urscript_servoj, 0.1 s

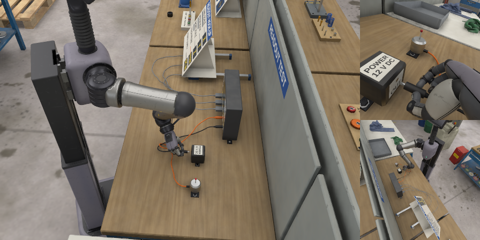R joints 88 30 37 120 55 95 50, 350 -218 33, 51 -22 -83, -39 -92 0, 3, tips 14 27 89, 16 48 92, 6 38 52, -8 35 47. Torso joints 845. Base. Camera 49 -1067 1135, 22 67 -71, 95 -32 0
servoj([1.5356, 0.5273, 0.6422, 2.0921, 0.9659, 1.6562, 0.8648])
rq_move(247)
set_thumb([0.014, 0.027, 0.089])
set_index([0.016, 0.048, 0.092])
set_middle([0.006, 0.038, 0.052])
set_ring([-0.008, 0.035, 0.047])
set_torso([0.845])
set_base([0.000, 0.000, 0.0000])

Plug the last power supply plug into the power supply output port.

servoj([1.5372, 0.5317, 0.6524, 2.0649, 0.9827, 1.6532, 0.8622])
rq_move(255)
set_thumb([0.015, 0.032, 0.087])
set_index([0.017, 0.041, 0.088])
set_middle([0.005, 0.037, 0.053])
set_base([0.000, 0.000, 0.0001])
